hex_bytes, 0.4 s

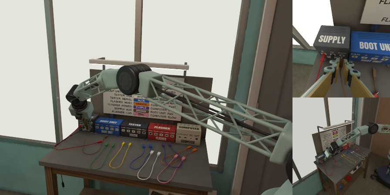R -370 623 1377, 2 82 58, 98 10 -19, 12. Camera 694, 1 28 96, 100 -4 0

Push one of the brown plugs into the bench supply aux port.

850802834800800800FFF
